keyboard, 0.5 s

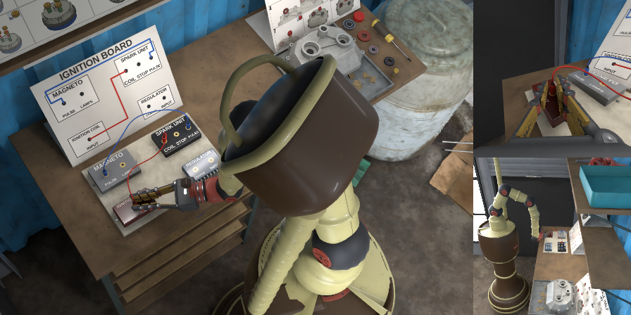R -167 1557 639, -97 23 -11, -12 -3 99, 19. Base. Camera 1619, 7 89 46, 100 -8 0

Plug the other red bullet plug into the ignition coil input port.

> d12 r2 w1 z9
